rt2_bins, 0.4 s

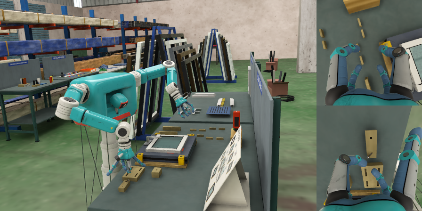R 479 -410 75, 0 0 -100, -86 51 0, 18, tips 0 -16 111, 95 0 110, 0 16 111, -94 0 111. L 442 340 177, 58 0 -82, 58 -70 41, 60, tips 0 37 123, 36 0 123, 0 -37 123, -37 0 123. Base. Camera 1369 -1470 712, -53 82 -22, 84 53 -5

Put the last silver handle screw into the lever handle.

0 127 128 114 128 128 128 219 128 128 128 128 128 128 128 128 128 128 128 128 128 128 128 128 128 128 133 128 128 128 128 128 128 128 128 128 128 128 128 128 128 128
